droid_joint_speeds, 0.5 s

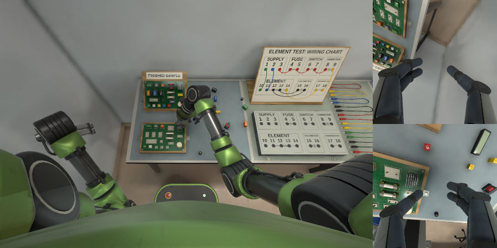R joints -23 10 92 33 -100 98, 472 -14 45, 3 -14 -99, 37 -92 14, 47, tips 0 -33 146, 12 32 147, -12 32 146. L joints 34 -13 141 -25 -100 -105, 355 419 198, 42 -3 -91, -33 93 -18, 48, tips 0 33 145, 12 -32 147, -12 -32 147. Torso joints 667. Base. Head 0 65. Camera 93 1 851, 42 0 -91, 0 -100 0

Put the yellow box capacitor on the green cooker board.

[0.60, 0.10, -0.26, 0.11, 0.30, 0.05, 0.62, 0.000, 0.000, 0.000, 0.000, 0.000, 0.000, 0.000, 0.000, 0.000, 0.00, 0.00, 0.00, 0.00, 0.00, 0.00, 0.62, 0.000, 0.000, 0.000, 0.000, 0.000, 0.000, 0.000, 0.000, 0.000, 0.000, 0.000, 0.000, 0.000, 0.00, 0.00]
